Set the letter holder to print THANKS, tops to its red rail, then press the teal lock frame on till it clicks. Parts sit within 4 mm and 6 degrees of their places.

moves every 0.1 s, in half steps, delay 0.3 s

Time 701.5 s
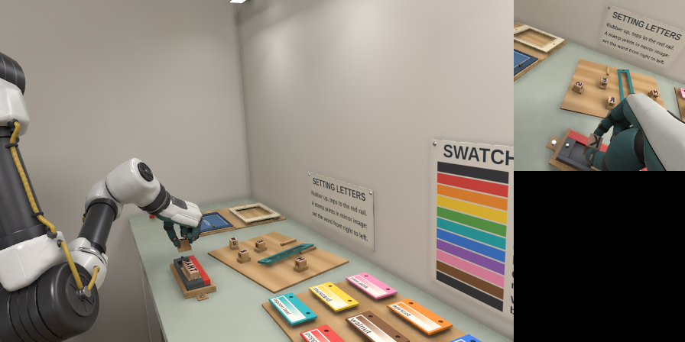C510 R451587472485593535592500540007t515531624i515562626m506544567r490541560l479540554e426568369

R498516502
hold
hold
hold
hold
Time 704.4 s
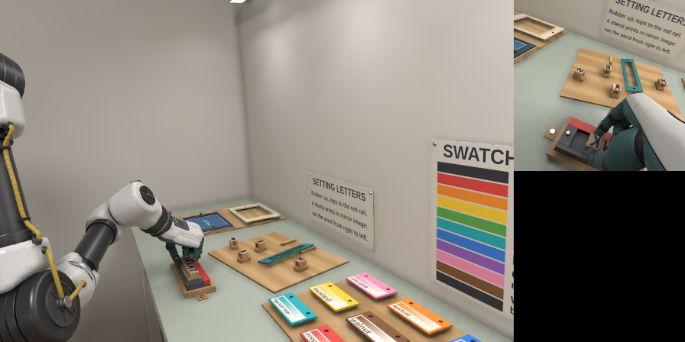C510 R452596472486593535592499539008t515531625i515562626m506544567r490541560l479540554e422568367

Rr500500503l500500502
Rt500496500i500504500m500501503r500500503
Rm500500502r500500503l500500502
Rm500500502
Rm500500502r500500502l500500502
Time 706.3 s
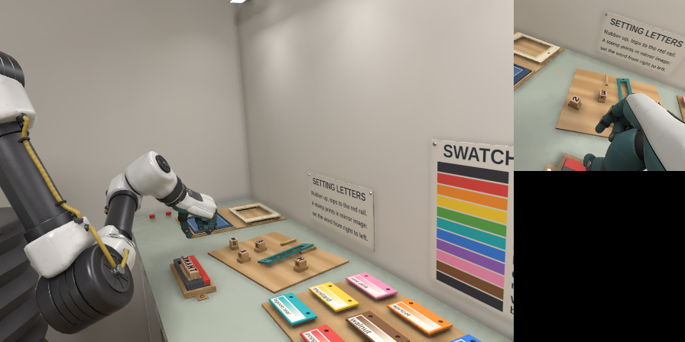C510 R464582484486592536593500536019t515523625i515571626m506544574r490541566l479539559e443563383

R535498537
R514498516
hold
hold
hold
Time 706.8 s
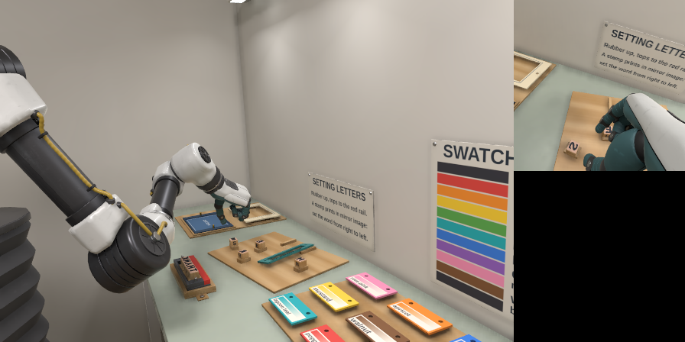C510 R480582500487592537595501532019t515523625i515571626m506544574r490541566l479539559e446561398

R498498500
hold
hold
R498498498
hold
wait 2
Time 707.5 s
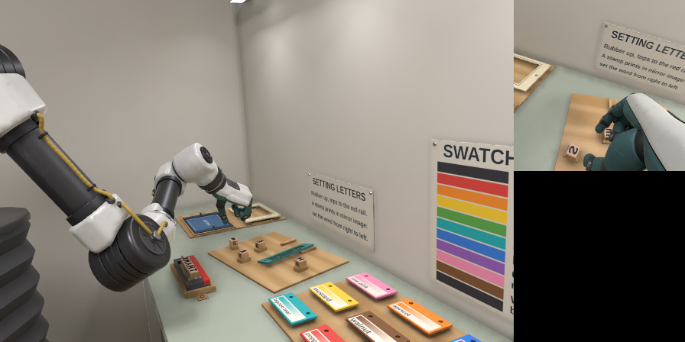C510 R480582500487592538595500532019t515523625i515571626m506544574r490541566l479539559e446561398

R495520509t500502500i500497500
R494542517
R491558525498502500500
R491552525i500499499
R489546521500502498500
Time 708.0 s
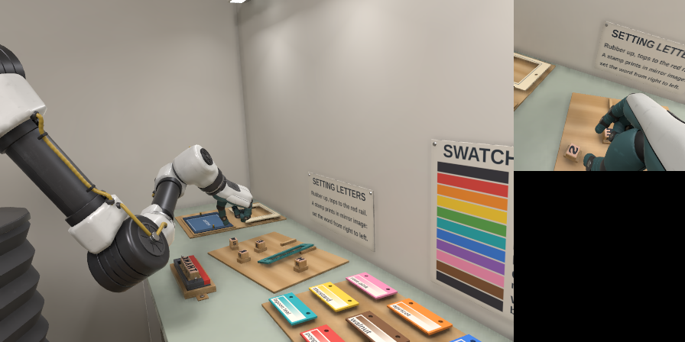C510 R480586501487592537595501532017t515525625i515569626m506544574r490541566l479539559e443563399

R492536515
R494528511
R495524509
R495516505
hold
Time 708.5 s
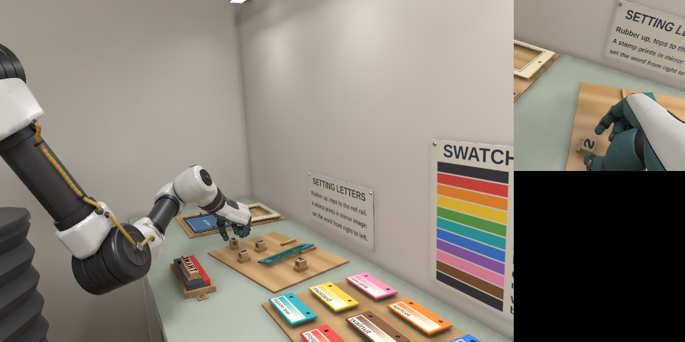C510 R479597506488592537595500531016t515525625i516568625m506544575r490541566l479539559e435566404

hold
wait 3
R498494498
hold
hold
hold
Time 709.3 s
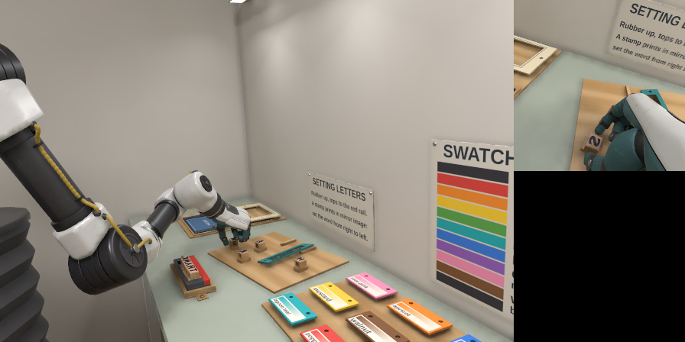C510 R478600507488592537595500531016t515525625i516568625m506544575r490541566l479539559e434567405

Rt500506500i500497500
hold
Rt500506500i500496500
Rt500505500i500496500
Rt500505500i500496500
Rt500503499i500499500
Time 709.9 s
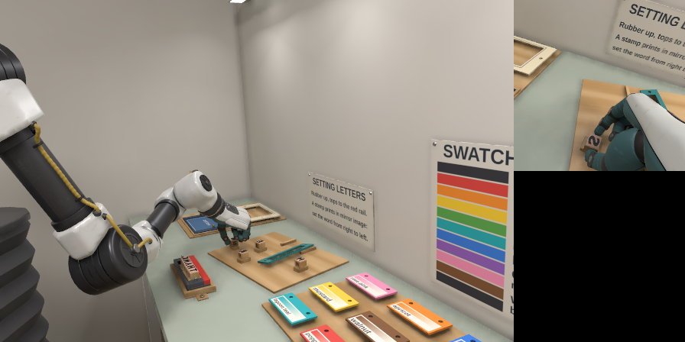C510 R478599507488592537595500531009t515531625i516565625m506544575r490541566l479539559e434567405

Rt500506498i500496499m500500497r500500498l500500498
Rt500505498i500495498r500500497
R500496500500498500500t500507498i501492498m500500497l501500497
R500496502500484500500m500500497r500500497
R502494502500468500500i501494499m500500497r500500497l500501498
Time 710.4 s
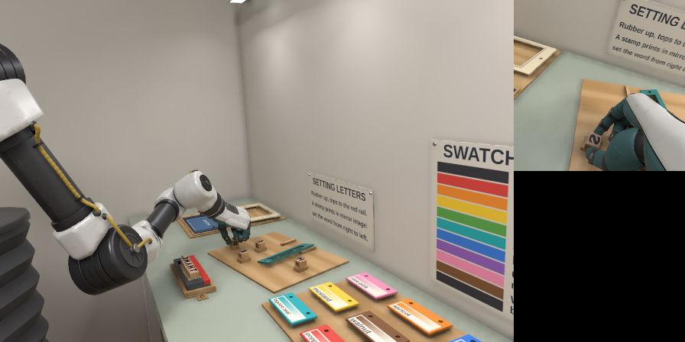C510 R478599507488592537595500531006t515533624i515564625m507544572r490541564l479539558e434567405

R502494502500450500500m500500497l500501498
R504494503500440500500
R501494504500436500500m500500497r500501498l500500499
R501494504500436502500
R499494504500434502500
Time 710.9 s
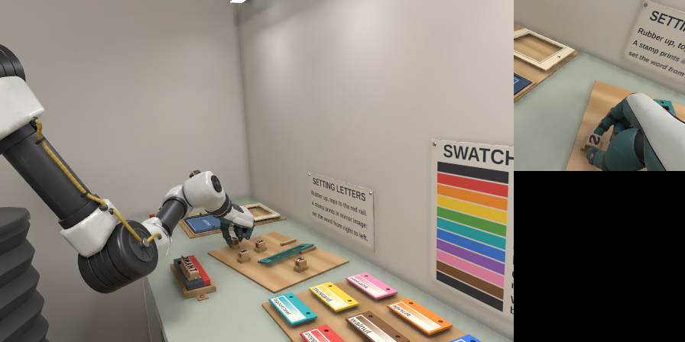C510 R479599507478592532582500557006t515533624i515564626m507544568r490540560l479540554e443563401

R501494504500434500500
R501496506500434500500
R501496506500434500500
R499496506500432500500
R497496504502432500500
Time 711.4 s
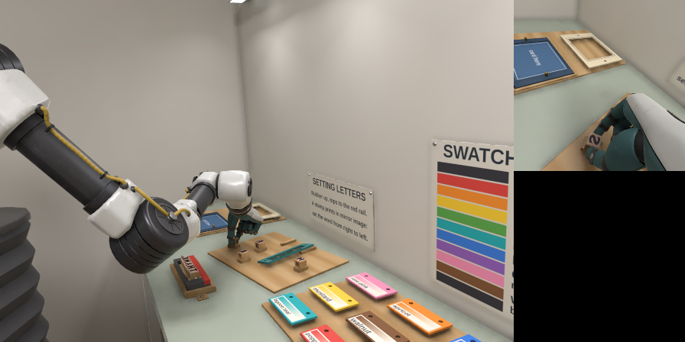C510 R479599508464592515542501591006t515533624i515564626m507544566r490541559l478540554e455554403

R497498504502432500500
R495498503500436500500
R495498503500446500500
R494498503500460500500t501505499i501495499
R496496499500478498500t500502500i500498500
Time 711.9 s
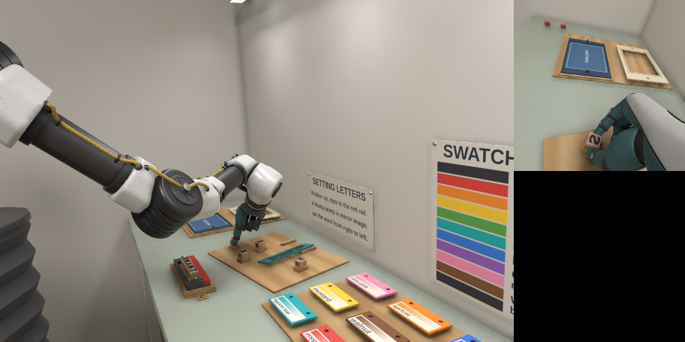C510 R479599508461592495488500599006t515533624i515564626m507544566r490541559l478540554e457545422

R494496497500490498500t500499500i500501500
Rt500497500i500503500
Rt500495500i500505500
Rt500489500i500510500m500499503r500500502l500500502
Ri499507500m500499505r500499505l500500503
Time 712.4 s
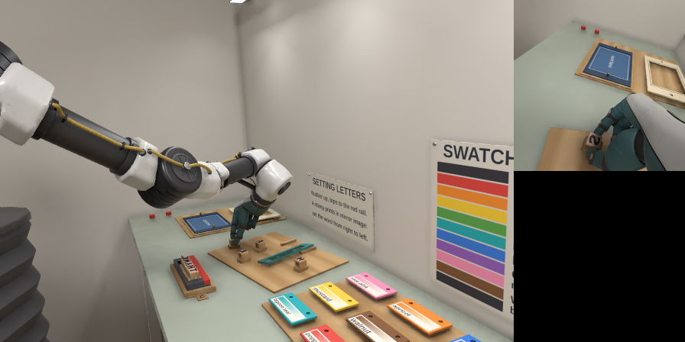C510 R479599508463592488469500595009t515531625i516565626m507544566r490541559l478540554e456539433

Rt500494500m500500506l500500503
Rm500500505r500499504
Rr500500502l500500502
Ri500499500r500500502
hold
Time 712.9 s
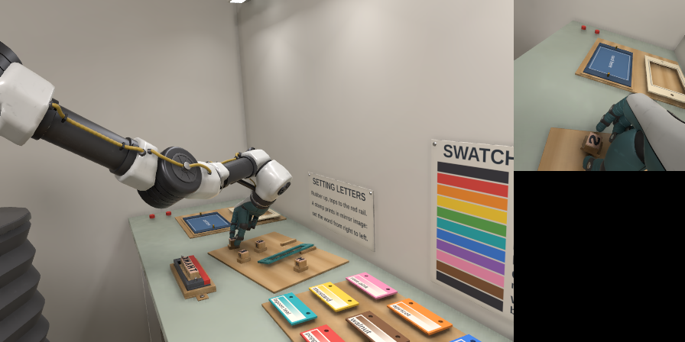C510 R479599509463592488469500595023t515521625i515574626m507543572r490540564l478540557e456539433

hold
Rl501499501
R499496496500504500500
R499496496500516500500
R499496494500532500500
R497496492500548500500
R497496492500560500500
